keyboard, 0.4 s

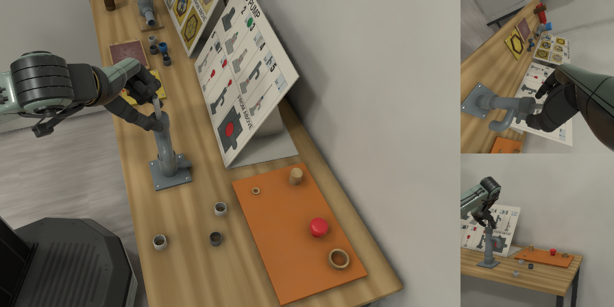R -150 538 538, 60 79 7, -11 0 99, 27, tips 19 24 149, 20 86 150, 8 54 76, -13 52 68. Base. Camera 745, 0 78 63, 100 0 0

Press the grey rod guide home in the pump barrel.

> r3 l1 x1 thumb 0 3 0 index 0 -1 0 middle 0 -1 11 ring 0 -3 10
